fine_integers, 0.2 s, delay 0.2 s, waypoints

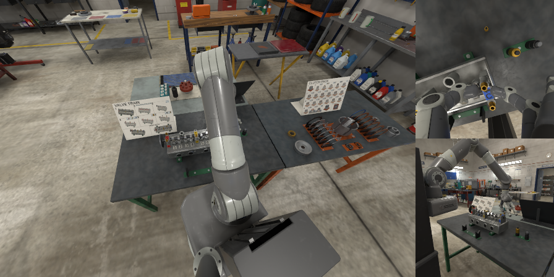R 548 -264 199, 0 0 -100, -62 -79 0, 21, tips 0 -23 158, 30 124 157, 0 21 160, -30 124 157. Base. Head -26 55. Camera 5 124 960, 52 -25 -82, -44 -90 0
54814,-26447,19922,-29678,10262,-40,2110,0,-2343,15763,3034,12417,15727,0,2097,16026,-3034,12433,15738,0,0,0,-4586,9573

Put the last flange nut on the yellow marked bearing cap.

54808,-26459,21101,-29672,10268,-21,2061,0,-2358,15774,3034,12457,15769,0,2071,16009,-3034,12496,15669,-2,0,2,-4567,9580
